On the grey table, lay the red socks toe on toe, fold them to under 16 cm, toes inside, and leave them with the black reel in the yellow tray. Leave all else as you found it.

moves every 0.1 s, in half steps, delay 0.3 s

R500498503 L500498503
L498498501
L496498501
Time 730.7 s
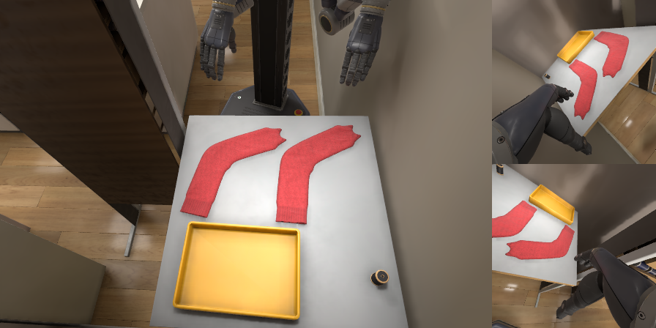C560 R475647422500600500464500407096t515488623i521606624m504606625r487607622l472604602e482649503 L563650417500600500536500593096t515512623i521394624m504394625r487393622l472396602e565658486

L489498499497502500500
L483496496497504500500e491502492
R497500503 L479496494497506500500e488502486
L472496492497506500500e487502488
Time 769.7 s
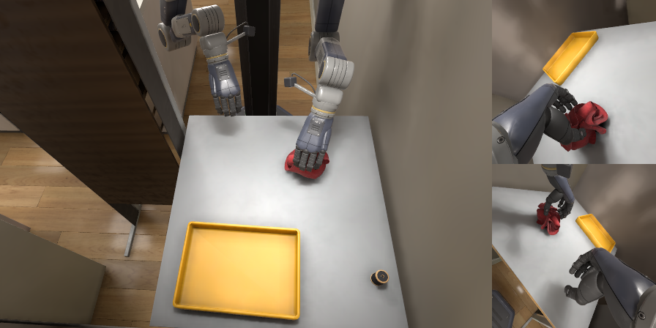C560 R479667399500600500530500405024t515527624i521566625m504566626r487567621l472568609e428658473 L529677360500600500543500590049t514487625i521422626m504424625r487423621l472423609e551660451

hold
hold
hold
hold
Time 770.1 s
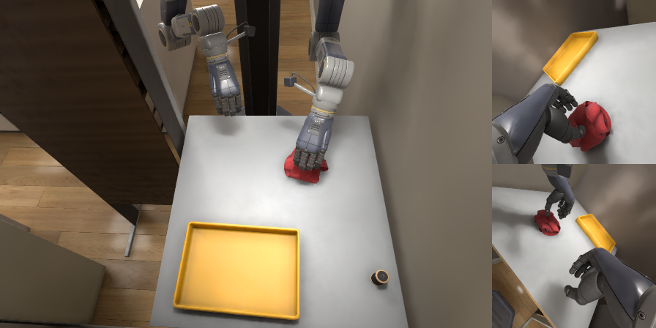C560 R479667399500600500530500405024t515527624i521566625m504566626r487567621l472568609e428658473 L529677360500600500543500590041t515482625i521425626m504426626r487425621l472423609e551660451

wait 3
L500498503500498500500t500504500i500495500m500495500r500495500l500495500
L501498504t500513500i500487500m500486500r500487500l500486500
L504498505500498500500t500521500i500479500m500479500r500483501l500482497
L504498505500496500500t500524499i500477499m500475500r500479500l500481494
L503498503500496500500t500520498i500484499m500481500r500480500l500487494
L501498504500496500500m500489499
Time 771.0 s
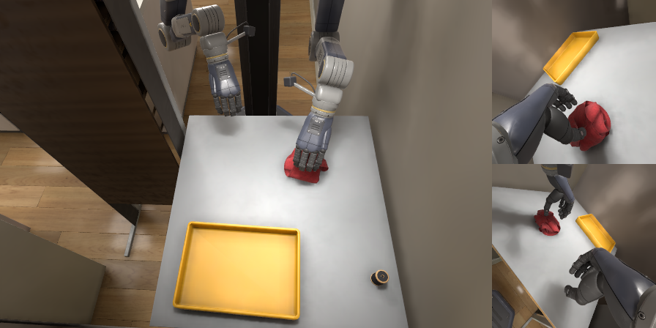C560 R479667399500600500530500405024t515527624i521566625m504566626r487567621l472568609e428658473 L529677361500600500542500591057t515489625i521417626m504417626r487417622l472413610e551660451

L501498504i500496499l500495497
L503500503500498500500
L503508503
L501520502
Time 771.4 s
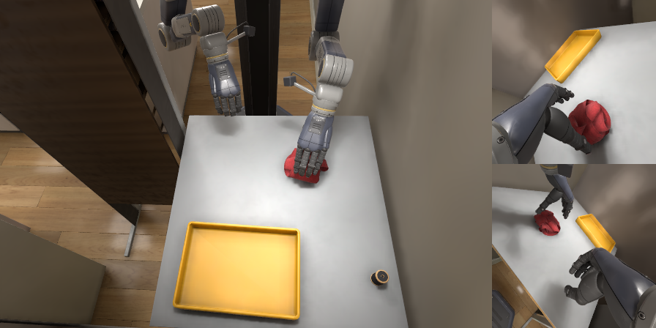C560 R479667399500600500530500405024t515527624i521566625m504566626r487567621l472568609e428658473 L529677361500600500539500592096t515512623i521396625m504394625r487394622l472397603e551660452

L500532503
L500538503
L500540503
L500538500
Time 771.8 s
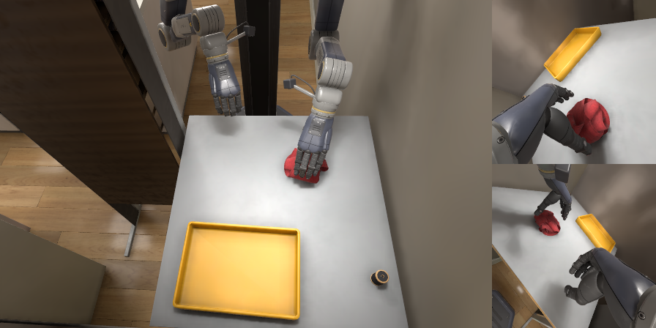C560 R479667399500600500530500405024t515527624i521566625m504566626r487567621l472568609e428658473 L530680361500600500538500592096t515512623i521395624m504394625r487394622l473398604e551660453

L500534500
L500526503
L500512503
hold
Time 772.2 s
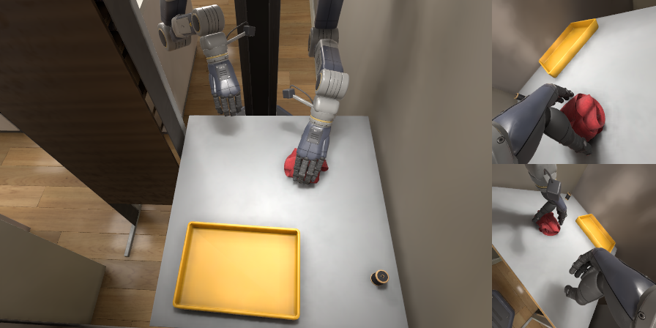C560 R479667399500600500530500405024t515527624i521566625m504566626r487567621l472568609e428658473 L530689361500600500538500592096t515512623i521395624m504394625r487394622l473398604e551661457

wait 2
Lt500491501i500504501m500505500r500504500l500504502
Lt500483501i500512501m500513500r500512500l500511505
Lt500484501i500513501m500513500l500511505
Lt500487500i500511500m500512500r500510499l500512503
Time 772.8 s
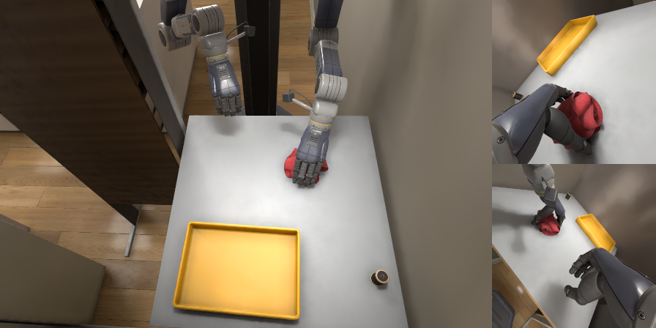C560 R479667399500600500530500405024t515527624i521566625m504566626r487567621l472568609e428658473 L530692361500600500538500592096t515512623i521395624m504394625r487394622l473398604e551661458

Lt500486500i500511499m500512500r500511500l500512501
Lt500486500i500511500m500512500r500511500l500511500
Lt500486500i500512500m500512500r500512500l499509499
Lt500490500i500512500m500512500r500512500l499510500
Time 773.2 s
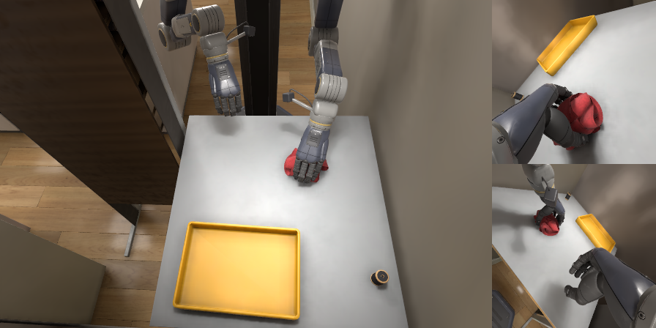C560 R479667399500600500530500405024t515527624i521566625m504566626r487567621l472568609e428658473 L530692361500600500538500592070t515494624i521409626m504409625r487407622l473414610e551661458

Lt500491500i500512500m500512500r500512500l500504500
Lt499500500i500505500m500505500r500507500l501500500
Lt501488497i500506499m500503499r500507500l500501500
Lt502474492i499513497m500506498r500506500l500504500
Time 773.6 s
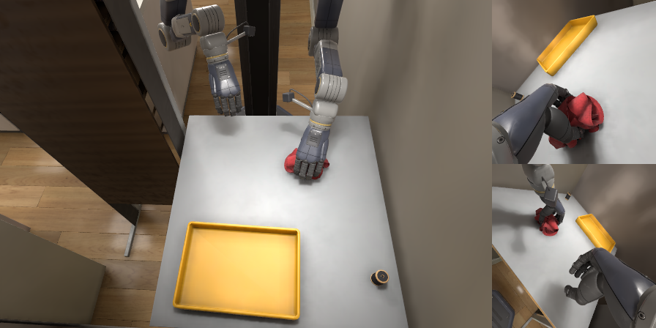C560 R479667399500600500530500405024t515527624i521566625m504566626r487567621l472568609e428658473 L530691361500600500538500592040t515479624i521424625m504424625r487422622l472427609e551661458

Lt504465487i499518495m500509497
Li500516496m500509498r500505500l500504500
Lt501484494i500512497m500507499r500505500l500504500
Lt500492498i500509498m500505500r500505500l500504500
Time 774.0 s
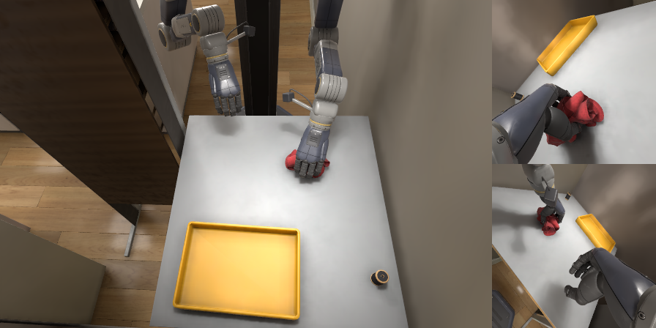C560 R479667399500600500530500405024t515527624i521566625m504566626r487567621l472568609e428658473 L530691361500600500538500592016t516464621i521434624m504431624r487430622l472429609e551661458

Lt499498500i500506499m500503500r500505499l500504500
Lt499504502i500503500m500501500l500503500
Lt499505502i500502500r500504499l500503500
Lt498512503i500497501m500498501r501495500l500495500
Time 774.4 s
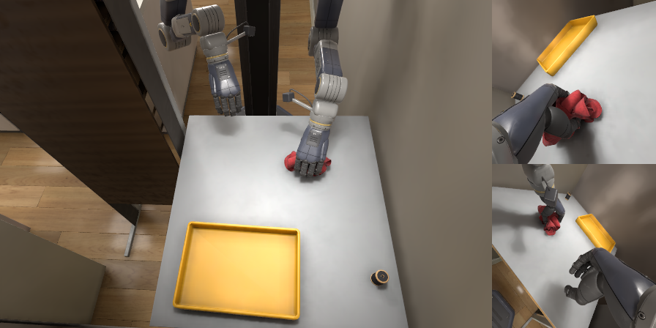C560 R479667399500600500530500405024t515527624i521566625m504566626r487567621l472568609e428658473 L530691361500600500538500592011t517461621i521435624m504434624r487435622l472434609e551661458

Lt498511502r501494500
Lt498510501i500496500r501493500
Li500499500r500498500
Lt499500500
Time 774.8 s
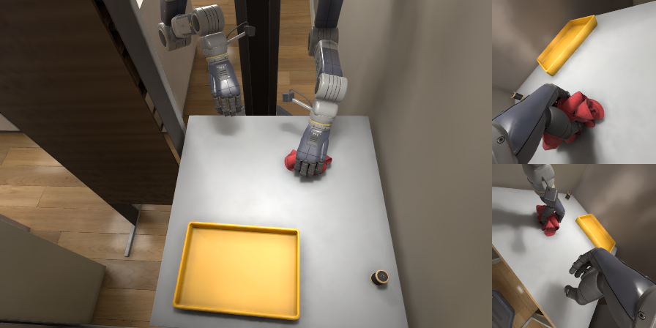C560 R479667399500600500530500405024t515527624i521566625m504566626r487567621l472568609e428658473 L530691361500600500538500592022t516471624i521434625m504434625r487435622l472434609e551661458

Lt500497500i500501500r500501500
Lr500501500
Lt501497500
hold
Lt501498499
hold
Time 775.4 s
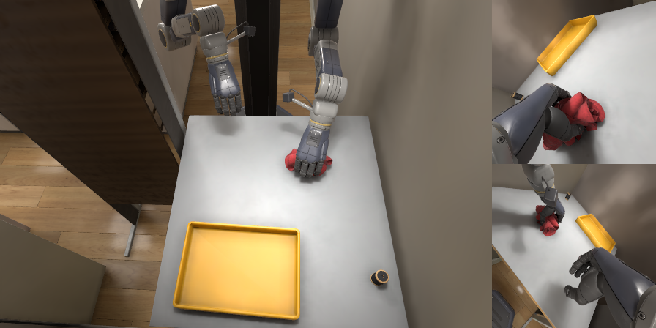C560 R479667399500600500530500405024t515527624i521566625m504566626r487567621l472568609e428658473 L530692361500600500538500592027t515475625i521432625m504432625r488432622l472431609e551661458

hold
Lt500499500
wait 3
L497484497
L493464492
L492454491t499500500
L496472495
hold
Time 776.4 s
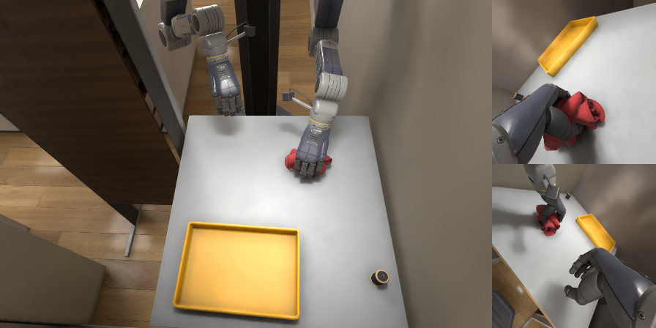C560 R479667399500600500530500405024t515527624i521566625m504566626r487567621l472568609e428658473 L529689361500600500538500592026t515473624i521432625m504432625r488432622l472431609e551661457

hold
L500498503
hold
hold
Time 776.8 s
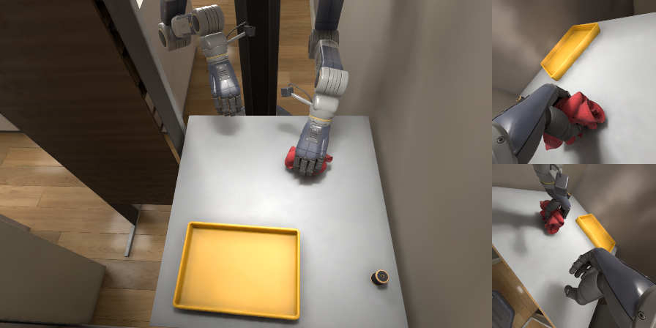C560 R479667399500600500530500405024t515527624i521566625m504566626r487567621l472568609e428658473 L528684359500600500538500592026t515473624i521432625m504432625r488432622l472431609e551661454

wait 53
L501498502t500495500i500505500m500505500r500505500l500504500
L501496502
Lt501497500i500502500m500501500r500506500l500506500
L498494501t501487496i500506498m501504498r500506500l501506500
L497486500t500496499i500503499m500502499
L496478495t501490497i500506498m500504499r500504500l500504500
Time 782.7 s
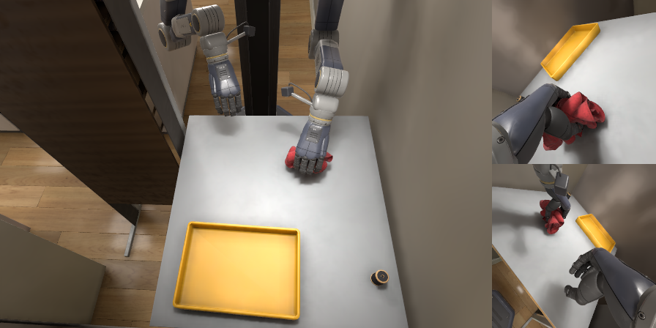C560 R479667399500600500530500405024t515527624i521566625m504566626r487567621l472568609e428658473 L529684360500600500538500592020t515471624i521436626m504436626r488435622l472433609e551660454

L495470494t501486496i499508498m500505499l500502500
L493464492t501486496m500504499
L495466494t501489497
L496474495t500505502i500499501m500499501r500496499l500495500
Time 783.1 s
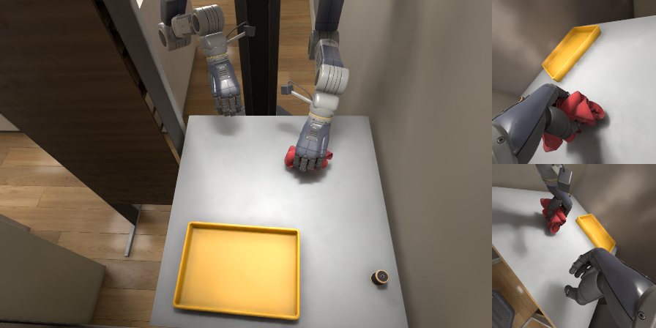C560 R479667399500600500530500405024t515527624i521566625m504566626r487567621l472568609e428658473 L528682359500600500538500592014t515467623i521438625m504438625r488440622l473439609e551660452

L499486498t500506502i501498501m500498501r500495499
Lt500506501r500495499
Lr500498500
Lt499501500r500501500
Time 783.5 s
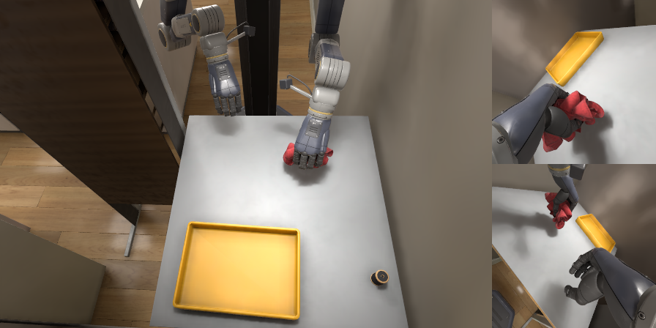C560 R479667399500600500530500405024t515527624i521566625m504566626r487567621l472568609e428658473 L527675357500600500538500592012t515465624i521438625m504438625r488440622l472440610e550659447

Li500501500m500501500
Lt499499500
Lt500498499
Lt500497499
Lt500497499
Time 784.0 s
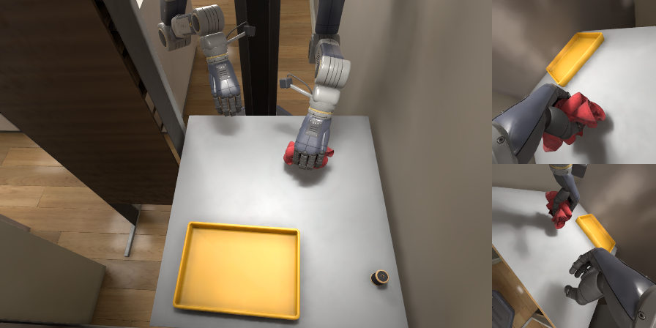C560 R479667399500600500530500405024t515527624i521566625m504566626r487567621l472568609e428658473 L527674357500600500538500592020t515472625i521437626m504437626r488437621l472435610e550659447

Lt500497499i499501499m500500499
hold
Lt500497499 B500500498
B501501495
Lt500498500 B501502492
B501502490
B501502489
Lt500498500i501501500 B502503488
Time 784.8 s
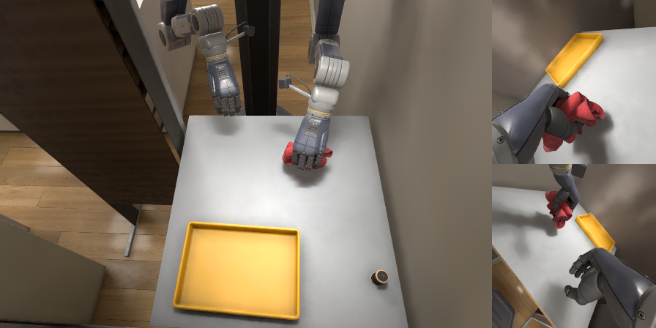C560 R479667399500600500529500404024t515527624i521566625m504566626r487567621l472568609e428658473 L526674357500600500539500592017t515469624i521437625m504437625r488437621l472435610e550659447

Lm500501500 B502503486
B502503484
Lm501501500 B502503484
B503503484
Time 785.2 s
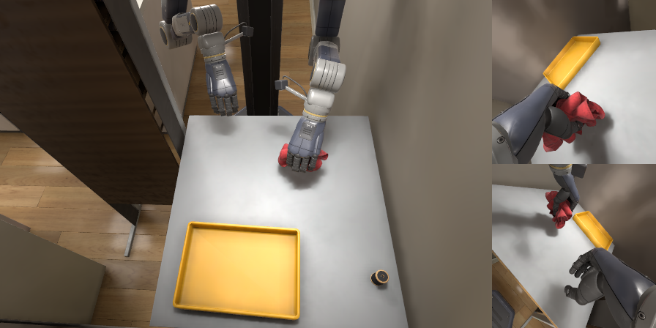C560 R477667399500600500525500403024t515527624i521566625m504566626r487567621l472568609e429658475 L522674355500600500542500591017t515469624i521437625m504437625r488437621l472435610e550659444

L500498503 B503503484
Lm500501500 B502503484
Li499501500 B501503485
L500498503 B502503486
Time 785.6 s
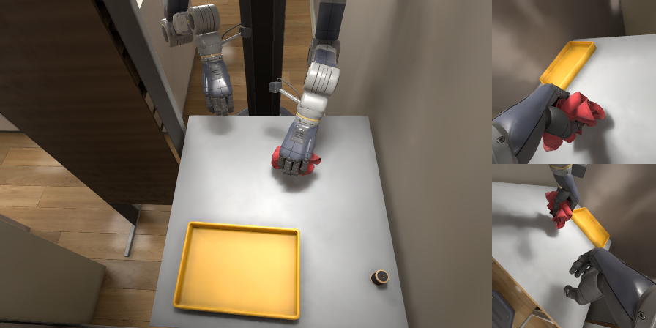C560 R474667399500600500520500402024t515527624i521566625m504566626r487567621l472568609e430658477 L517674353500600500547500588016t515469624i522437625m504437625r488437621l472435610e549659441

B502503488
Lm500501500 B501502490
B501502492
B501501494
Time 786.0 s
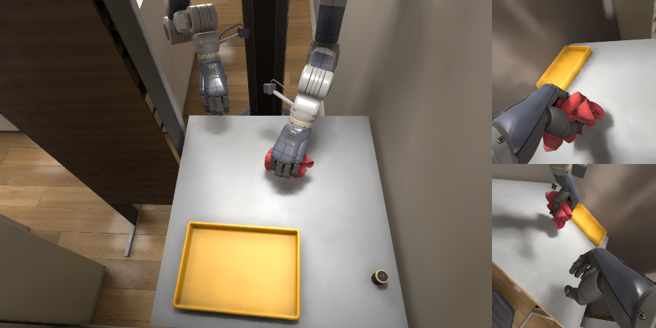C560 R471667400500600500516500401024t515527624i521566625m504566626r487567621l472568609e431658480 L512674352500600500551500586016t515469624i521437626m504437626r488437621l472435610e549659437

B501501496
Lt499499500
B500500498
Lm499501499 B500500496
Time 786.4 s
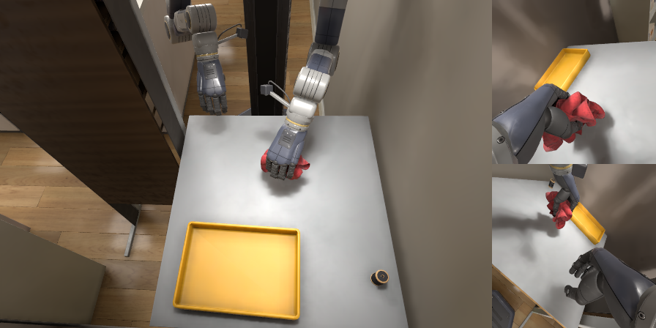C560 R470667400500600500514500401024t515527624i521566625m504566626r487567621l472568609e432658481 L510674351500600500553500585016t515469624i521438626m504438626r488437621l472435610e548659436

B501501494
Lt500498499i501502499 B501502492
B501502489
B502503487
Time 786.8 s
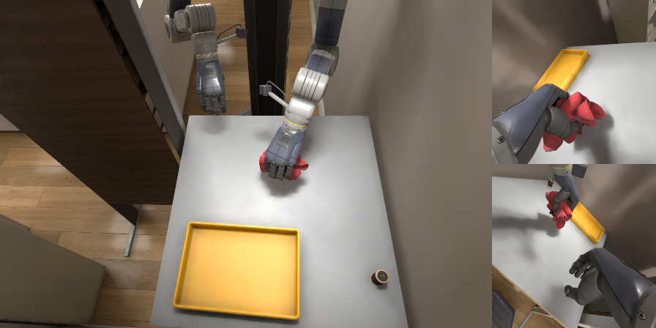C560 R470667400500600500513500401024t515527624i521566625m504566626r487567621l472568609e432658482 L509674350500600500554500584016t515469625i521438626m504438625r488437621l472435610e548659435

B502503486
B502503485
Li500500501m501500500 B502503484
B502503484
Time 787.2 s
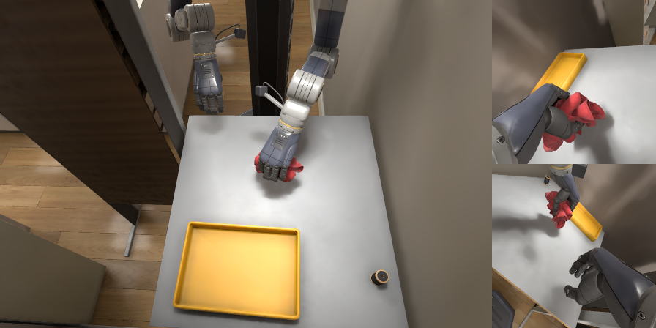C560 R468667400500600500509500400024t515527624i521566625m504566626r487567621l472568609e433658483 L505674349500600500557500582015t515469624i522439625m503438625r488437621l472435610e547659433

Li499500500 B502503484
B502503484
B502503485
B502503486
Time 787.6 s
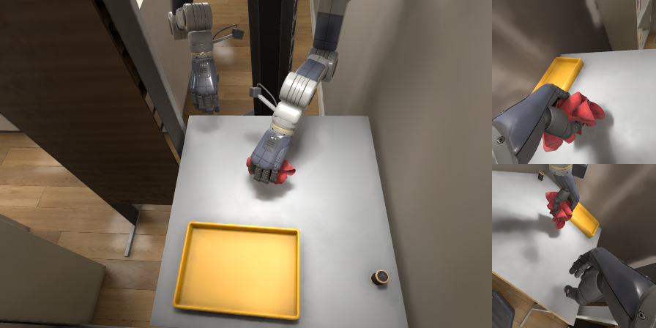C560 R465667401500600500504500400024t515527624i521566625m504566626r487567621l472568609e434658485 L500674348500600500561500580016t515469624i522438626m504438625r488437621l472435610e546659430

B502503488
B502502489
B501502491
B501501494
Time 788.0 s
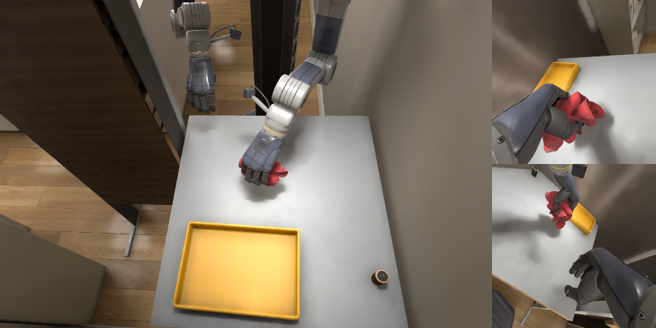C560 R463667402500600500500500400024t515527624i521566625m504566626r487567621l472568609e435658487 L495674347500600500564500577016t515469624i521438625m504438625r488437621l472435610e545659427

Lt500498500 B500501497
B500500498
Lm499500500 B500501497
Lt500499500 B501502493
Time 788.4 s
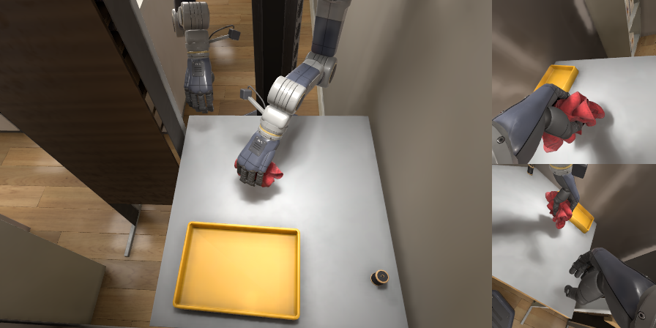C560 R461667402500600500497500400024t515527624i521566625m504566626r487567621l472568609e436658489 L493674347500600500566500575016t515469624i521438625m504438625r488437621l472435610e544659425

B502502489
Li501501500 B502502487
B502503488
Lm501500500 B501502491
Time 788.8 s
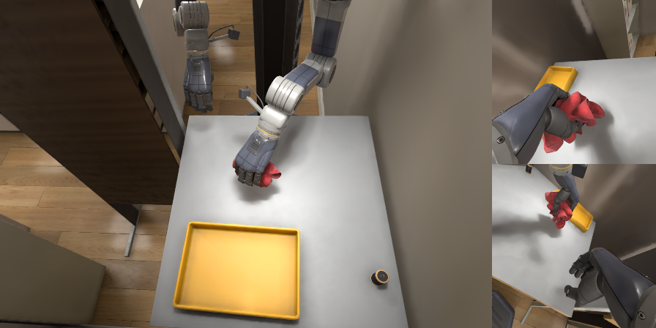C560 R461667403500600500496500400024t515527624i521566625m504566626r487567621l472568609e437658489 L491674347500600500567500574016t515469625i521437625m503438625r488437621l472435610e544659424

hold
hold
hold
Li499501500
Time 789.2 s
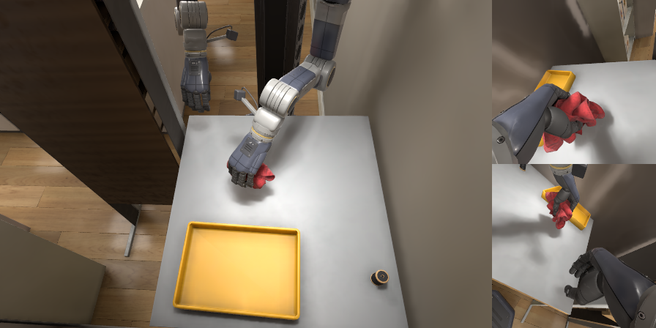C560 R459667403500600500492500400024t515527624i521566625m504566626r487567621l472568609e438658491 L487674346500600500570500572016t515469625i522438626m504437625r488437621l472435610e542659422

hold
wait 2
L500498484500496500500m500501500
L498498464498490501500i500501499
L495500436498484501500
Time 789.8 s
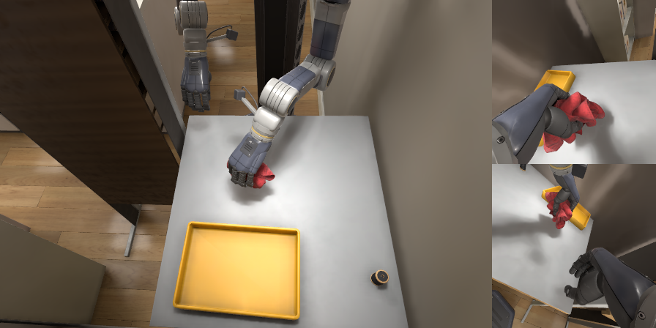C560 R459667403500600500492500400024t515527624i521566625m504566626r487567621l472568609e438658491 L487674347500600500570500572016t515469625i521438626m504437625r488437621l472435610e542659422

L493500413498478501500
L493498400496474501500t499498499
L493498397496474501500i500501500
L493496397496474501500
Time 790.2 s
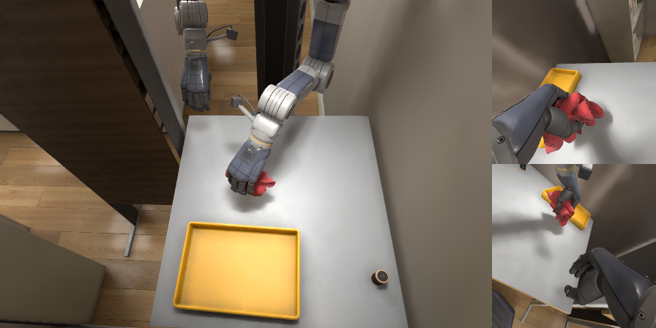C560 R459667403500600500492500400024t515527624i521566625m504566626r487567621l472568609e438658491 L487674338500600500564500577016t515469625i521438625m504438625r488437621l472435610e540658416

L493498400494472502500
L491504410494472502500m499501500
L490512421496474501500t501499500
L490524440496484501500
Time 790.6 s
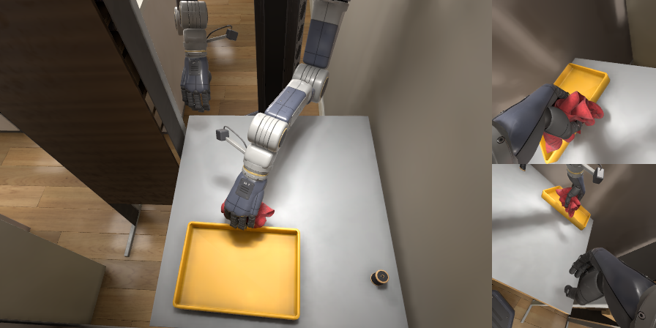C560 R459667403500600500492500400024t515527624i521566625m504566626r487567621l472568609e438658491 L485674315499600498548502588016t514469624i521438625m504438625r488437621l472435610e533651402

L490534458m500500499
L489542469
L489546478
L491542487
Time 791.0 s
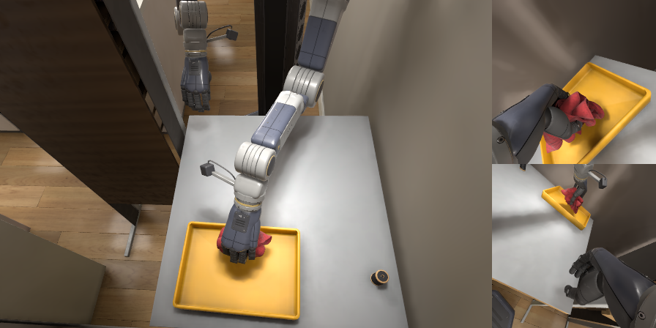C560 R459667403500600500492500400024t515527624i521566625m504566626r487567621l472568609e438658491 L483678297499600496532504595016t514469624i521438625m503438626r488437621l472435610e528643392

L492532491m501501500
L497516497t501498500
Li501501500
L500500503
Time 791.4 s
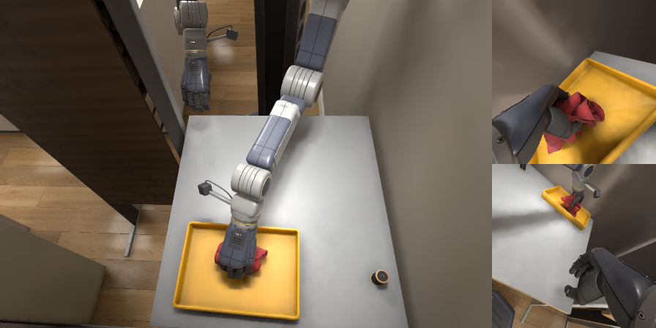C560 R459667403500600500492500400024t515527624i521566625m504566626r487567621l472568609e438658491 L480688291499600495532505595017t515469624i521438625m503437625r488437621l472435610e526639388

hold
hold
L501500502
Li499500500
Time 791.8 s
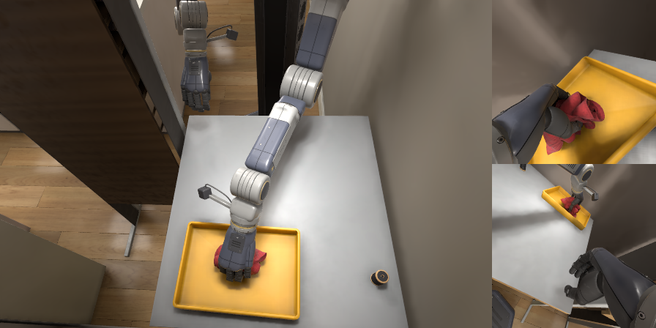C560 R459667403500600500492500400024t515527624i521566625m504566626r487567621l472568609e438658491 L480690291499600495532505595016t515469625i522438625m504438625r488437621l472435610e526638387

hold
Lm499500500
hold
Lt500498499
Lm500500501
Lt500507499i500492500m500491501r500492500l500492500
Lt500518499i500481499m501483500r500489500l500487500
Lt501530499i500472499m501479500r500482501l498477500
Lt500532500i500473500m501478500r500477501l499476497
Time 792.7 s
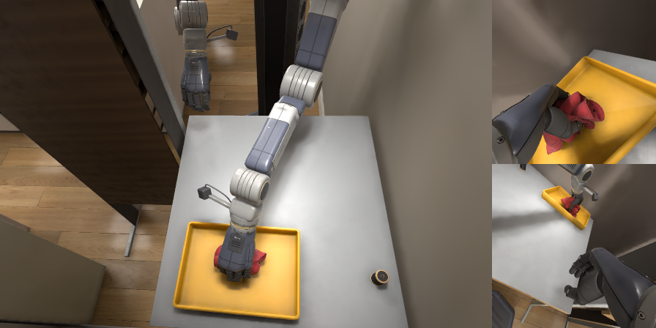C560 R459667403500600500492500400024t515527624i521566625m504566626r487567621l472568609e438658491 L480690291499600495532505595016t515469624i521438625m503437626r488437621l472435610e526638387

Lt500521500m500481500r500481501l501481496
Lt499513499i500492500m500487499r500484499l502490496
Lt500506499
Lt500502500
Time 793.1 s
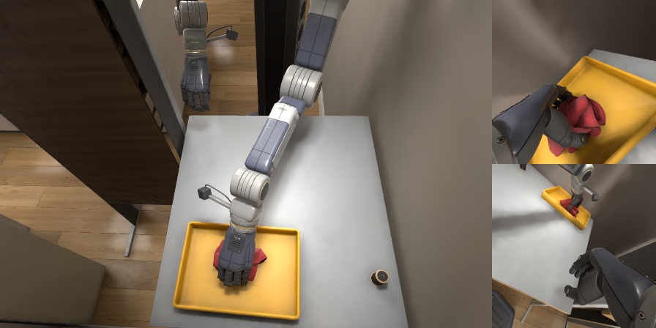C560 R459667403500600500492500400024t515527624i521566625m504566626r487567621l472568609e438658491 L480690291499600495532505595075t515500624i521407625m504412626r488414623l471409609e526638387

L500490503t500498501
L500474503t500496501
L501456504
L503442503
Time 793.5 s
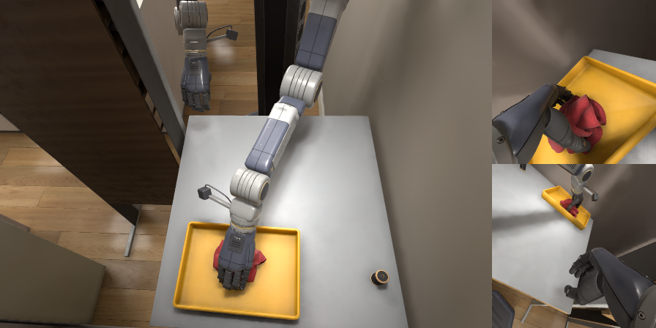C560 R459667403500600500492500400024t515527624i521566625m504566626r487567621l472568609e438658491 L480690291499600495532505595090t515508623i521403625m504403625r487403622l472402606e526638387

L503434503
L504432502
L515440502
L537452500498500494500
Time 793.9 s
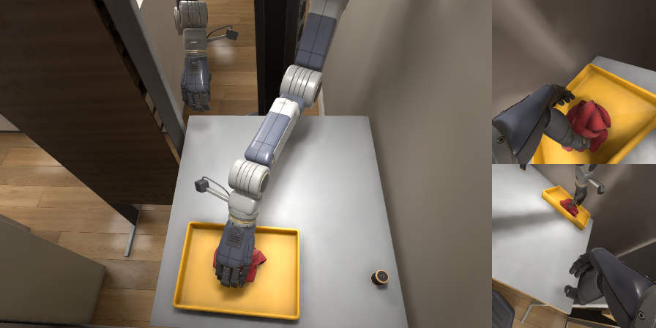C560 R459667403500600500492500400024t515527624i521566625m504566626r487567621l472568609e438658491 L480680291499600495532506595086t515504624i521403625m504403625r487402621l472402606e526638388

L561468497494500490500
L585488495493500485500
L601502494491500484500
L603506493490500482500
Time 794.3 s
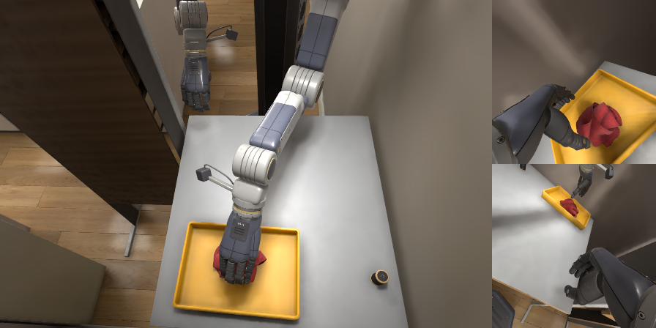C560 R459667403500600500492500400024t515527624i521566625m504566626r487567621l472568609e438658491 L485667291501600493532506595086t515504624i521403625m504403625r487402621l472402606e526637387

L601504494490500482500
L601504494490500482500
L603506493490500482500
L603504493490500482500
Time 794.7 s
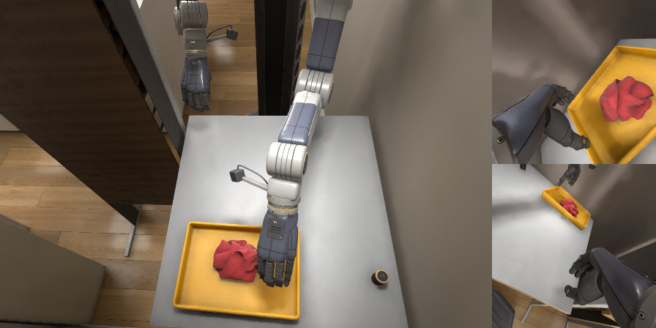C560 R459667403500600500492500400024t515527624i521566625m504566626r487567621l472568609e438658491 L508668289514598486533509594086t515504624i521403625m504403625r487402621l472402606e534643389

L601504494490500482500
L601506494490500482500
L597508493490498485500
L591512495492498488500
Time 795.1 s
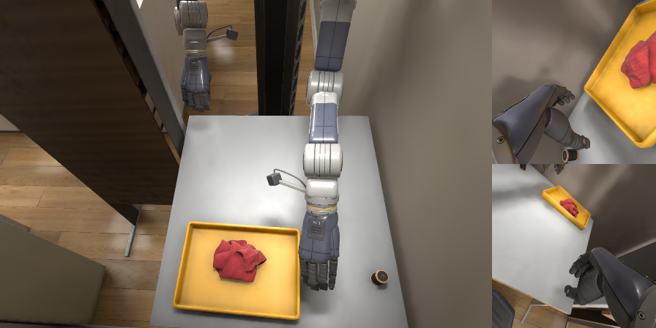C560 R459667403500600500492500400024t515527624i521566625m504566626r487567621l472568609e438658491 L531669287527594478534512593086t515504624i521403625m504403625r487402621l472402606e542647393

L585514495496500493500
L583520494
L573518495
L553514497
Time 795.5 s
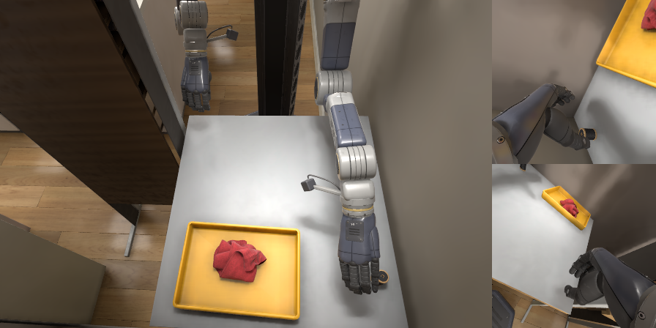C560 R459667403500600500492500400024t515527624i521566625m504566626r487567621l472568609e438658491 L553671285536589473535514593086t515504624i521403625m504403625r487402621l472402606e548649396

L530506501
L510502502
L501498502
hold
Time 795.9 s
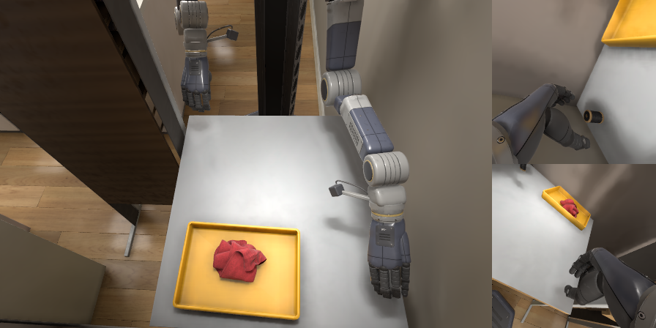C560 R459667403500600500492500400024t515527624i521566625m504566626r487567621l472568609e438658491 L567675283537589473535514593086t515504624i521403625m504403625r487402621l472402606e553649396

hold
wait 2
L497498503
hold
hold
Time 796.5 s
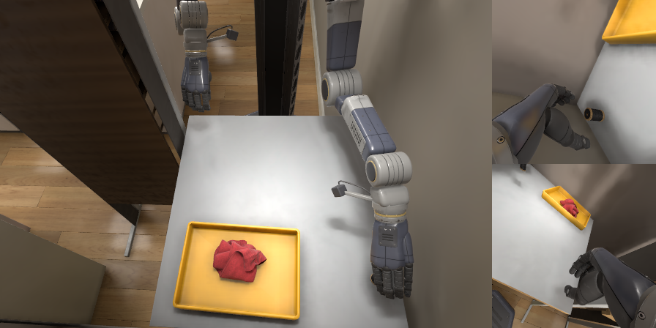C560 R459667403500600500492500400024t515527624i521566625m504566626r487567621l472568609e438658491 L568675283537589472535514593086t515504624i521403625m504403625r487402621l472402606e554649396

hold
L498506501t500495500i500505500m500505500r500505500l500504502
L498516501
L497528500t500495500i500505500m500505500r500505500l500504502
L497532497t500495500i500505500m500505500r500505500l500504502
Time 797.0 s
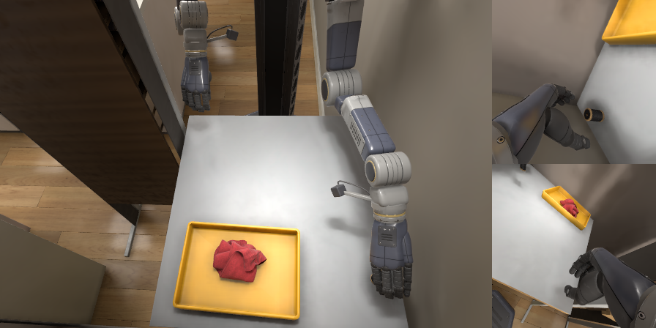C560 R459667403500600500492500400024t515527624i521566625m504566626r487567621l472568609e438658491 L567675283537589472535514593086t515504624i521403625m504403625r487402621l472402606e554649396

L497534497t500495500i500505500m500505500r500505500l500504502
L496534498t500495500i500505500m500505500r500505500l500504501
L497528500t500495500i500505500m500505500r500505500l500504501
L497520500t500495500i500505500m500505500r500505500l500504500
